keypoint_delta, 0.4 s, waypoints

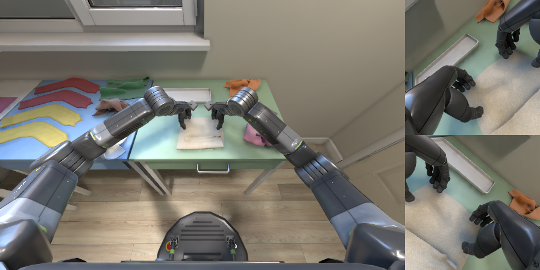R 64 500 424, -13 99 -8, -21 5 98, 49, tips 15 15 124, 21 79 125, 4 79 125, -13 80 122, -28 81 109. L -74 499 425, 13 99 -7, -21 -4 -98, 48, tips 15 -15 125, 21 -79 125, 4 -79 125, -13 -79 122, -28 -82 109. Base. Head 0 48. Camera 1290, 0 82 58, 100 0 0

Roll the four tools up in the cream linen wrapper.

R500508500502500495500500503t500499500i500501500m500501500r500501500l500500500 L500509500500500495501501504t500501500i500499500m500499500r500499500l500499500 B500500500 E501500
